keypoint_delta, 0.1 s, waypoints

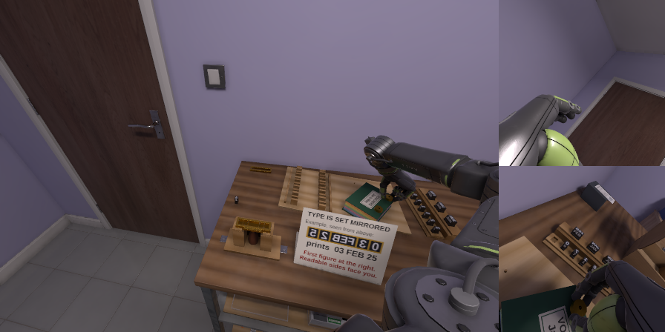R 488 499 504, 1 100 0, 99 -1 -11, 16, tips 15 32 124, 24 62 125, 5 63 125, -9 40 59, -21 40 53. L -492 80 -24, 14 -12 98, 92 38 -8, 96, tips 15 12 123, 21 -106 124, 4 -106 125, -13 -107 122, -28 -104 102. Base. Head -33 36. Camera 573, 0 59 81, 100 0 0

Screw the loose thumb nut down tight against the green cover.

R501499500516500506481501491t502514496i498492497m500493497r499501499l500501499 L500500500499500499499501499 B500500500 E501500
